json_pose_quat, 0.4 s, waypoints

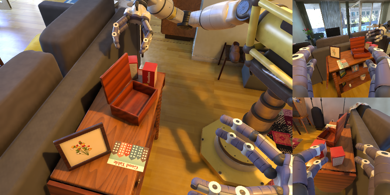R 701 -429 167, 47 74 -47, 87 -47 13, 117, tips 29 -75 234, 29 68 234, -29 68 234, -29 -68 234. L 667 306 269, 64 -76 -7, -76 -63 -14, 202, tips 29 117 235, 29 -117 234, -29 -117 234, -29 117 234. Camera 918 483 759, -22 -64 -73, -95 32 0
{"right": {"position": [0.701, -0.429, 0.167], "rotation": [0.214, -0.720, -0.467, -0.467], "gripper": 0.117, "thumb": [0.029, -0.075, 0.234], "index": [0.029, 0.068, 0.234], "middle": [-0.029, 0.068, 0.234], "ring": [-0.029, -0.068, 0.234]}, "left": {"position": [0.667, 0.306, 0.269], "rotation": [0.244, 0.642, -0.352, 0.636], "gripper": 0.202, "thumb": [0.029, 0.117, 0.235], "index": [0.029, -0.117, 0.234], "middle": [-0.029, -0.117, 0.234], "ring": [-0.029, 0.117, 0.234]}}

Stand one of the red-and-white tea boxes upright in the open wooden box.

{"right": {"position": [0.702, -0.418, 0.156], "rotation": [0.223, -0.714, -0.499, -0.438], "gripper": 0.082, "thumb": [0.029, -0.056, 0.233], "index": [0.029, 0.043, 0.232], "middle": [-0.029, 0.043, 0.232], "ring": [-0.029, -0.043, 0.232]}, "left": {"position": [0.667, 0.307, 0.269], "rotation": [0.245, 0.641, -0.352, 0.637]}}
